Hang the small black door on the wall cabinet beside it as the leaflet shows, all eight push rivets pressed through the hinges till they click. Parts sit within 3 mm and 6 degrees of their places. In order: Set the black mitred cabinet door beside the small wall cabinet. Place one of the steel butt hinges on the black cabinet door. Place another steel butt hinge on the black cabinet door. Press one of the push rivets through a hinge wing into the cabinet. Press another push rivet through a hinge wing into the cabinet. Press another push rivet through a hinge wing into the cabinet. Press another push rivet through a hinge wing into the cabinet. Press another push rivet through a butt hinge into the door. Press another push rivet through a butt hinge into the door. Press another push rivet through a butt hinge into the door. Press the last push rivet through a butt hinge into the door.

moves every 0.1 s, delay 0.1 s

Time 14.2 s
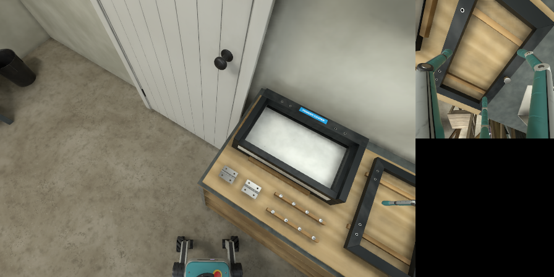C567 R662678252499600501584501446172t500408699i580546700m420546700e614590176

R527498455499506499500 B502509524
R527498455500506499500 B502509525
R526499454500507500500 B501509525
R525498454500507500500 B501509524
R524499453499507500500 B502508524
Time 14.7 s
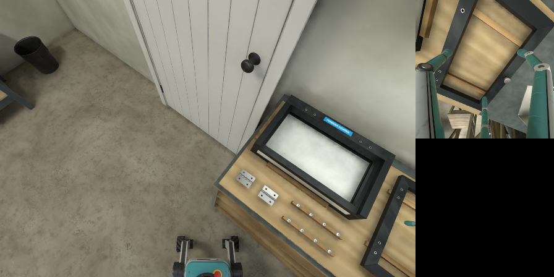C567 R674678235499600501579501438172t500408699i580546700m420546700e613591168

R523499454499506499500 B502508524
R522499455499506499500 B501508523
R521498454500506500500 B501508523
R519498455500507500500 B502508522
R518499457500506500500 B502508521
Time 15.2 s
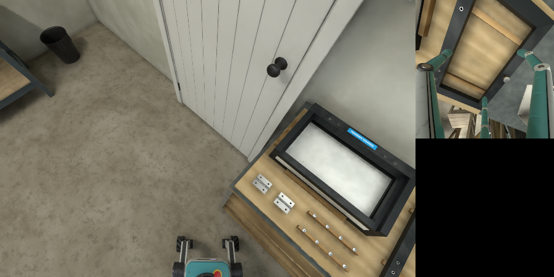C567 R684678218499600500573501431172t500408699i580546700m420546700e612594162

R516499458500506500500 B501508521
R515498459500506499500 B501507520
R513499460500506499500 B501507519
R513499462499505500500 B502507518
R512499464499504500500 B501506517
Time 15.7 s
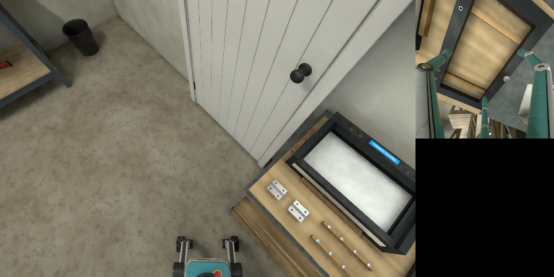C567 R692678201500600501566501425172t500408699i580546700m420546700e612597156

R510498467499504500500 B501505516
R509499468500504500500 B501505515
R508499471500504500500 B501505514
R507499473500504500500 B501505512
R506498475500503499500 B501504511
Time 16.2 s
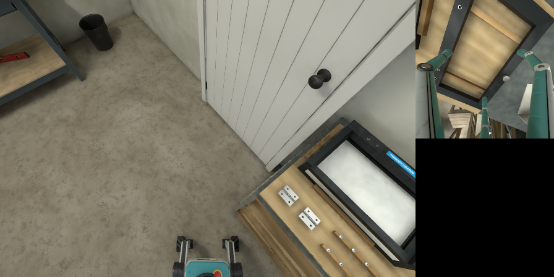C567 R696679188499600500562501422172t500408699i580546700m420546700e612600153

R505499478500503499500 B501503510
R504499481 B500503508
R503499484500502500500 B500502506
R501499487 B501502505
R501498490 B501501504
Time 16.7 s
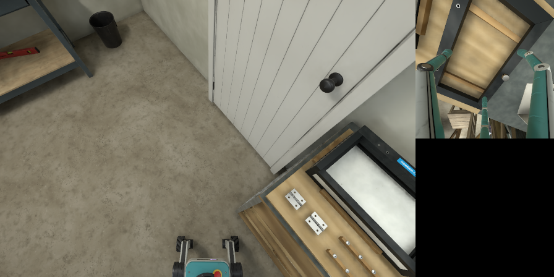C567 R699679180500600501559501419172t500408699i580546700m420546700e612602151

R500499494500501500500
hold
hold
hold
hold
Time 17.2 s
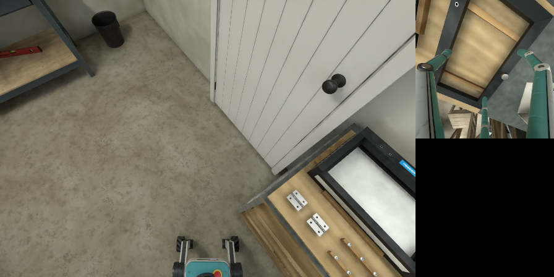C567 R700679177499600501558501418172t500408699i580546700m420546700e612603151

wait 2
Re506502501
hold
Re507499498
R498500499e508498498
Re509496496
Re509495496
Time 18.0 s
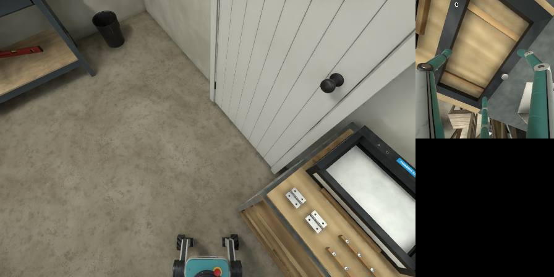C567 R700681180500600501558501418172t500408699i580546700m420546700e612604153

Re509494495
R499499500e510494494
Re510493493
Re511492493
R499499499e511491493
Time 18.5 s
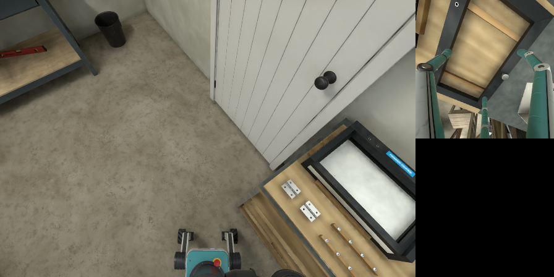C567 R699689190499600501558501418172t500408699i580546700m420546700e614607159

Re512490492
Re512489492
Re512489492
Re512489493
Re512490493
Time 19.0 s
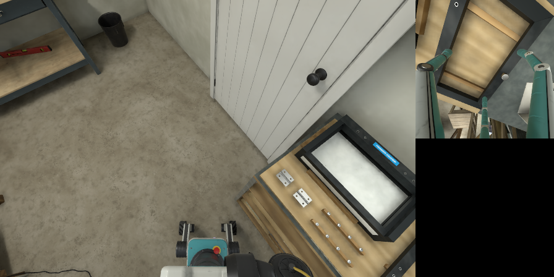C567 R699700204499600501558501418172t500408699i580546700m420546700e616613169

Re513490494
Re513490494
R498499499e513489495
Re513489496
Re513489497
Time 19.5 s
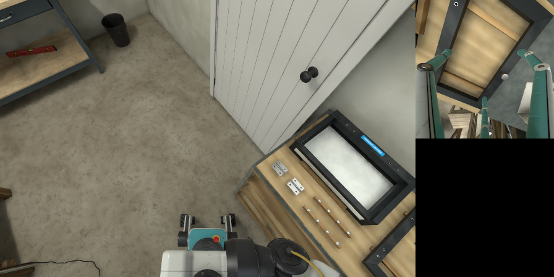C567 R699712218499600501558501418172t500408699i580546700m420546700e619618178

Re512490497
Re512491498
Re512491499
Re512491499
Re512491500
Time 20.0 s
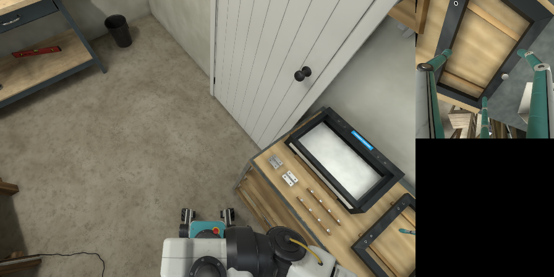C567 R699723228499600501558501418172t500408699i580546700m420546700e622623187

Re512491501
Re511491502
Re511492502
Re511492503
Re511492503
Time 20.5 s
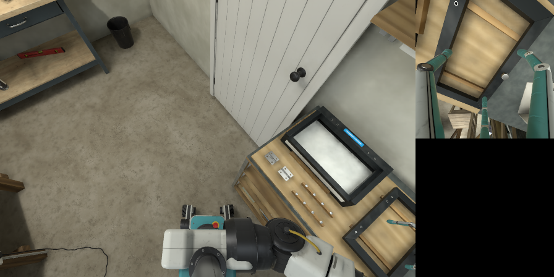C567 R699734236499600501558501418172t500408699i580546700m420546700e625629194

Re511491504
R499498500e511490505
Re511490506
Re510491507
Re509492507
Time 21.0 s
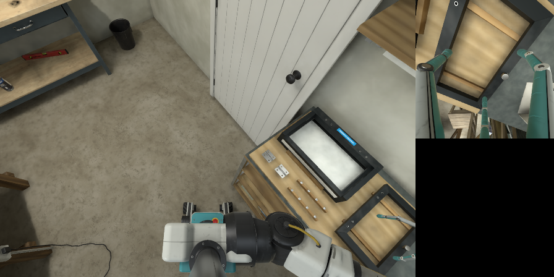C567 R699746242499600501558501418172t500408699i580546700m420546700e628634199

Re509494507
Re508495506
Re507496507
R498498501e507497507
Re506498507
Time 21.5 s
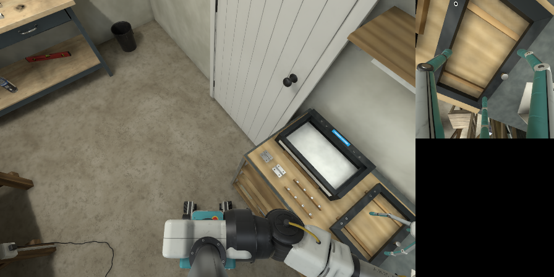C567 R699756245499600501558501418172t500408699i580546700m420546700e630639203

Re506499506
R498498500
hold
R498498500e505502507
hold
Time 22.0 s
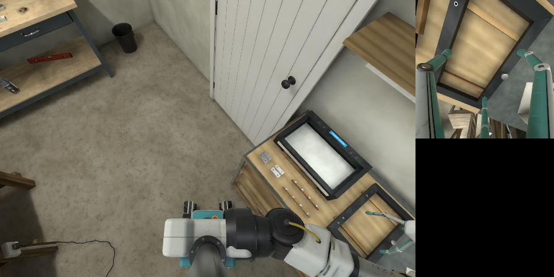C567 R699761246499600501558501418172t500408699i580546700m420546700e631642205

hold
hold
hold
hold
Re502512500
Re501520495
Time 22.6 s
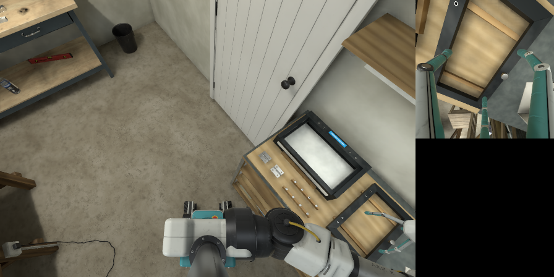C567 R699762246500600501558501418172t500408699i580546700m420546700e631642206

Re499525491
Re499529491
Re498531491
Re498533492
Re498533493
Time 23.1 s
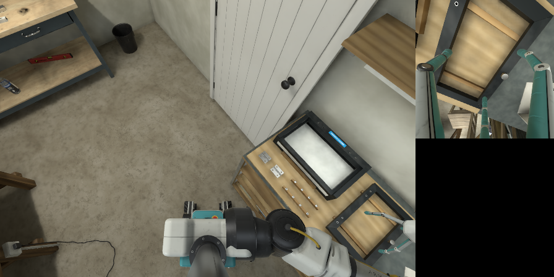C567 R699762246500600501558501419172t500408699i580546700m420546700e630650201

hold
hold
hold
hold
hold
R498502503
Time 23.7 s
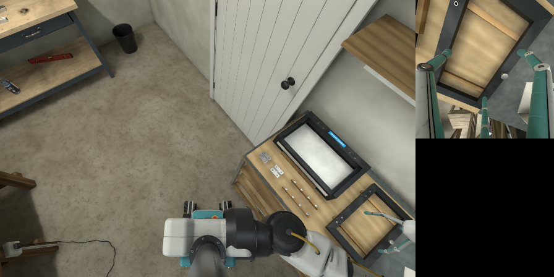C567 R699763246500600501558501418172t500408699i580546700m420546700e628658198

R499508506
R499518507
R499526507499499499500
R499530505
R498529503
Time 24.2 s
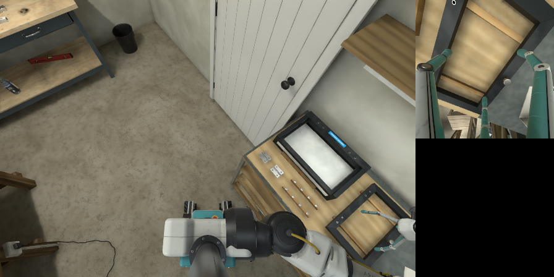C567 R699769248500600500558500419172t500408699i580546700m420546700e630660200

R498522501
R498515500
R498508500
hold
hold
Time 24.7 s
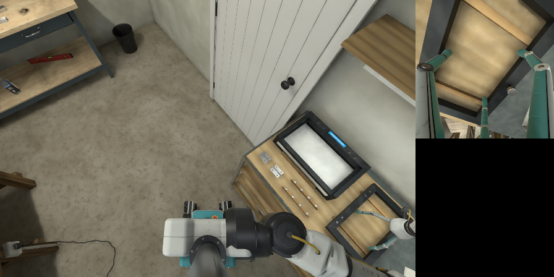C567 R699777248500600500559500419172t500408699i580546700m420546700e631663203

hold
hold
hold
hold
R497498502
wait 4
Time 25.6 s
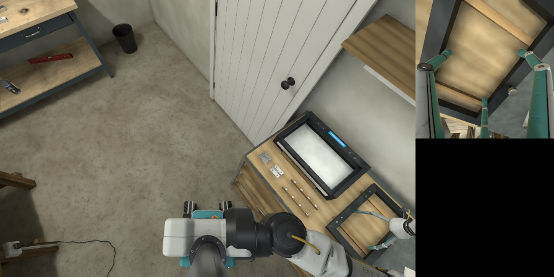C567 R698777249500600500559500419172t500408699i580546700m420546700e631663203

Rt500483494i507504498m493504498
Rt500478491
Rt500480492
Rt500477489i503504499m497504499
Rt500474486i504508498m496508498
R498498501t500474486i505513497m495513497
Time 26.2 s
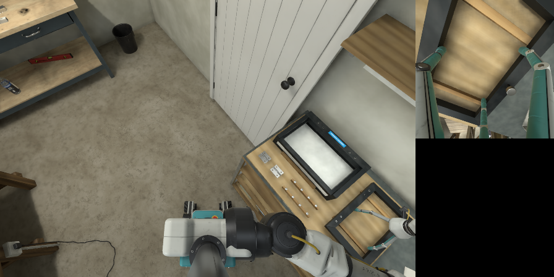C567 R698778249501600499559499419175t500394695i586545699m414545699e631663203

Rt500474485i506520494m495520494
R498498501501500501500i507525492m494525492
Ri510527489m491526489
hold
hold
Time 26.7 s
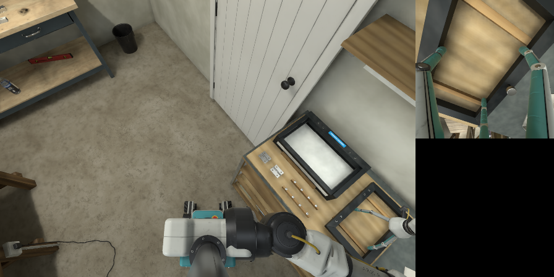C567 R698778249500600500559499419175t500396696i587547700m414547700e631663203

hold
R498498500
R498495500
R498490500
R498481500e501500501
R498469501
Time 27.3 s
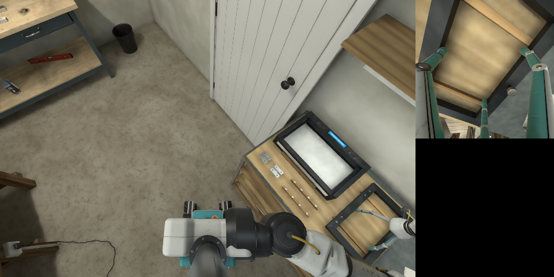C567 R698777249500600500559500419175t500398697i586549699m414549698e630663203

R497455501500501500500
R496443503500502500500
R489440509500506500500
R478446520500512500500e497479495
R468460531500517500500e499484499
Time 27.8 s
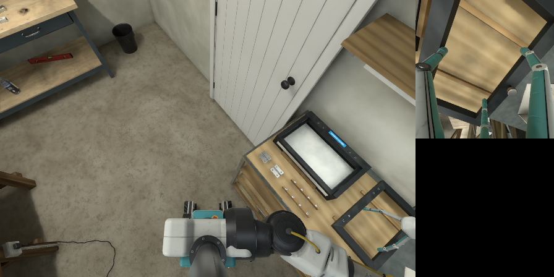C567 R697760250500600500557500418175t500398697i586549699m414549698e628655199

R463475537500522500500e502490504
R461487539500524500500
R461494539500525500500
R460497539500525500500
R460498540500525500500
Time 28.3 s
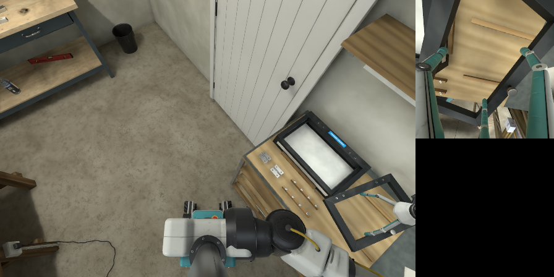C567 R684751263501600499531499405175t500398697i586549699m414549698e628649197

R461498541500525500500e510500519
R462498542501525501500e511503521
R463498542501525501500e512504524
R464499542500525500500e512503525
R465499543500525500500e513505529
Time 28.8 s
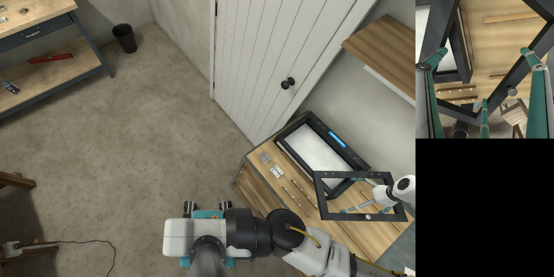C567 R669751279502600499496499400175t500398697i586549699m414549698e631647204

R466499545500525500500e513507530
R466499545501525500500e513508533
R467499545501525500500e513510536
R467499545500525499500e512510537
R468499545500525499500
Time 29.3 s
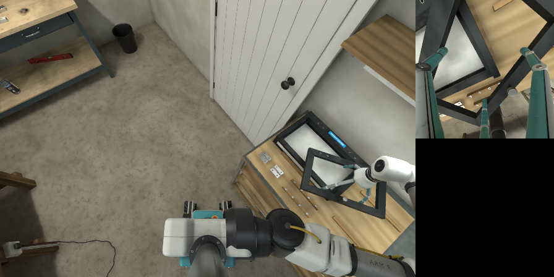C567 R656752296502600498461499408175t500398697i586549699m414549698e636649215

R468500546500525499500
R468500545501525499500
R469500545501524500500
R469499546501522500500
R471499543500517500500
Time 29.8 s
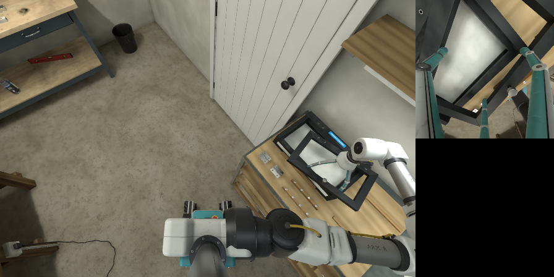C567 R644753314502600497431499427175t500398697i586549699m414549698e639653231

R475499538500512499500
R480499529501507499500
R485498520
R490498512
hold
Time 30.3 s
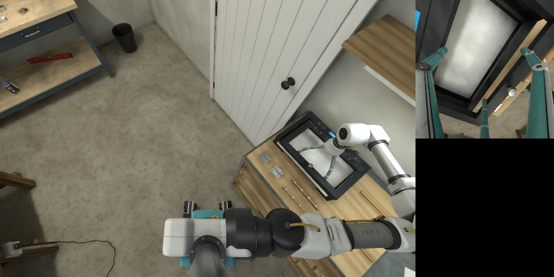C567 R635753329502600496420499441175t500398697i586549699m414549698e640657245

hold
R498497500
hold
R498497500500501500500
hold
hold
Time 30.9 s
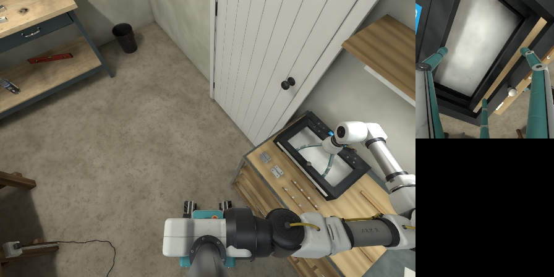C567 R634753331502600497419500441175t500398697i586549699m414549698e641658247

R499497499500500499500
hold
hold
R502499499
R506501501500500499500
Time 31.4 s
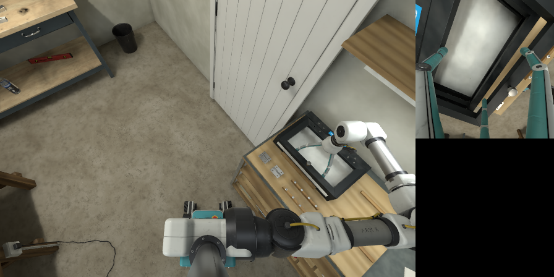C567 R634753331502600496419500441175t500398697i586549699m414549698e640658247

R510503503
R512505506
R511507507
R508508506
R504506504501500499500
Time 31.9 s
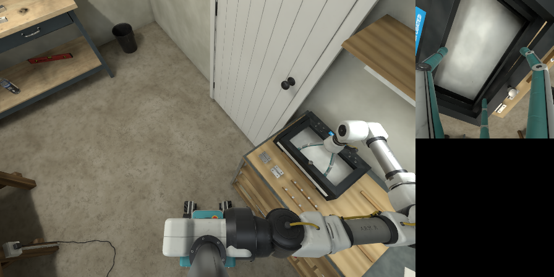C567 R638756332503600496419500441175t500398697i586549699m414549698e640659249

R500502503
R497499503
R496497504
R496499503501500500500
R497501501502500501500
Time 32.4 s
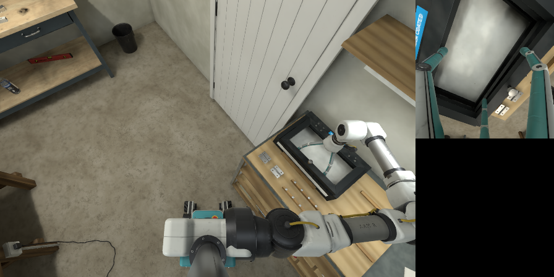C567 R639758334503600496419500441175t500398697i586549699m414549698e640659251

R498503499503500501500
R499503498503500501500
R500504498503500501500
R501505498
R502505499
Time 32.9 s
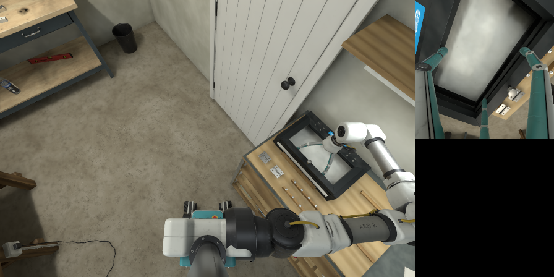C567 R638760335501600499419501441175t500398697i586549699m414549698e640659250

R502505499
R501504500
R500503500
hold
R499499499
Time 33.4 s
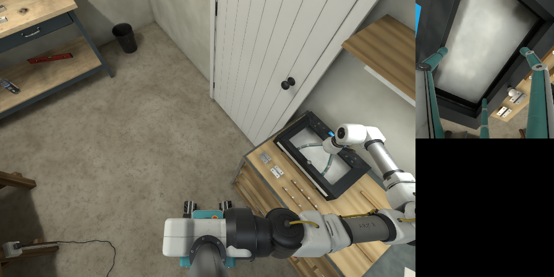C567 R639763335501600500419501441175t500398697i586549699m414549698e640660251

R499499499
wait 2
Rt500512503i493496500m507496501
hold
Rt500512503i493496501m508495502
R498500499t500507501i495496501m506496501
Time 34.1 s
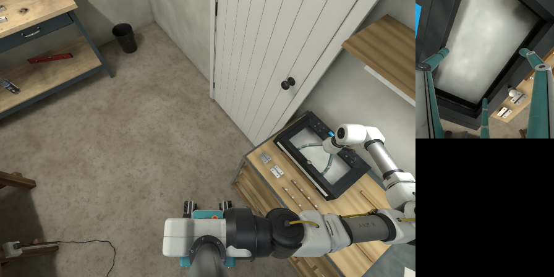C567 R640763336501600500419501441175t500406698i581548699m419548699e640660251

Rt500517503i478487505m522487505
R499499499t500501500i498499500m501499500
Ri503502499m496502499
hold
hold
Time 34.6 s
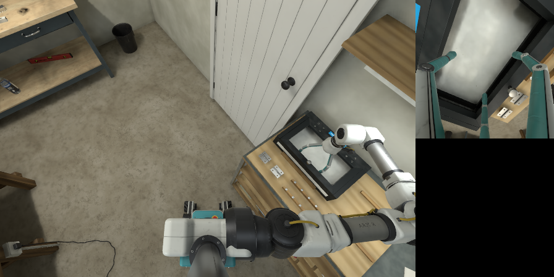C567 R640764336501600500419501441157t500415700i573542701m427542701e640660251

hold
hold
hold
R499499497
hold
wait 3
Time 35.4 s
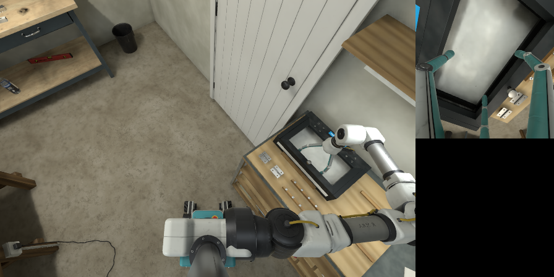C567 R640764335501600500419501441162t500413700i575544700m424543700e640660251

Rt500515501i488493501m513493501
Rt500529505i475485505m525486505
Rt500529504i475486504m525486504
Rt500529501i475486502m525486502
Rt500524498i479488499m521488499
Rt500520497i483490498m517490498
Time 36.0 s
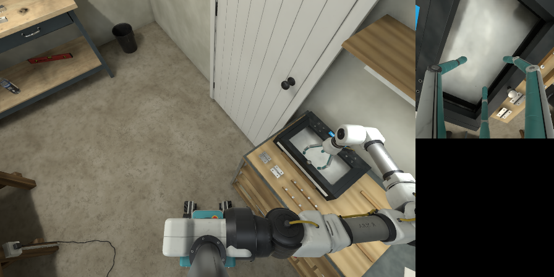C567 R640764335501600500419501441094t500448704i547527704m453527704e640660251

Rt500514497i488493497m512493497
Ri491495497m509495497
hold
hold
R499492499t500492484i506503484m494503484
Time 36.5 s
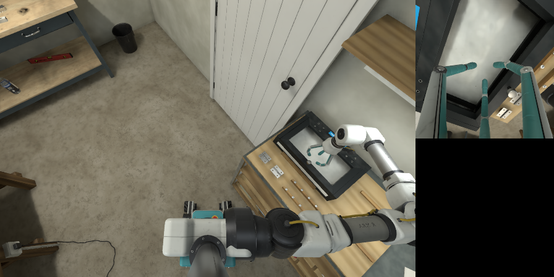C567 R640764335501600500419501441046t500471700i526515700m474515700e640660251

R499485499500499500500t500498470i502501470m498501470
R498471499500497500500t500501471i501500471m500500471
R496462498500494500500t500509485i495497484m505497484
R489461497500488500500t500511496i492495495m508495495
R480468495499482500500t500511499i491495499m509495499
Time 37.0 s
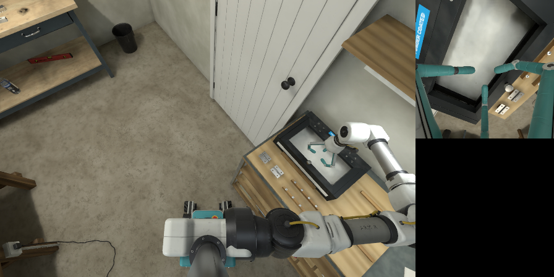C567 R640757335501600500421501439044t500472668i525514668m476514668e641658249

R473478494499478500500t500505500i495497500m504497500
R470487493499476500500t500501500i499500500m501500500
R468494493500475500500t500504498i496498498m504498498
R468498492500475500500t500501500i498499500m502499500
R467500492500475501500t500503499i497498499m503498499
